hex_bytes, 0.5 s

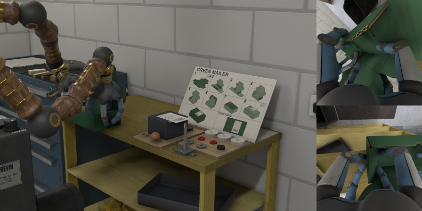R -220 534 1704, -1 98 19, 5 -19 98, 47, tips 0 -23 179, 46 1 179, 0 43 179, -26 0 179. L -333 523 1852, 58 67 -47, -52 75 41, 73, tips 0 42 179, 92 4 180, 0 -50 179, -58 -15 181. Base. Camera 573, 0 27 96, 100 0 0

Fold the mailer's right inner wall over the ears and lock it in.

7F87EA8128467D080FC588008087F880080080080080080086E8007F78008008008008008008E5800800800800800800800800800800800800800800800
